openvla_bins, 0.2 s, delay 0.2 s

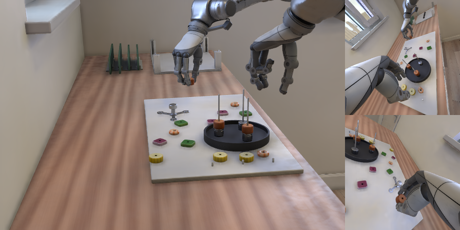R 54 -110 1480, 3 94 33, -65 27 -71, 21, tips 15 31 134, 25 68 135, 7 68 135, -11 44 63. L 222 -67 1045, 3 94 33, 70 22 -68, 39, tips 14 -23 135, 26 -78 135, 7 -79 135, -11 -43 72. Base. Camera 473, -3 -95 -32

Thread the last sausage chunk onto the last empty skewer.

143 122 94 128 128 128 15 128 128 128 128 128 128 128 128 128 127 130 127 128 128 128 128 128 128 97 128 128 128 128 128 128 128 128 128 128 128 128 128 128 128
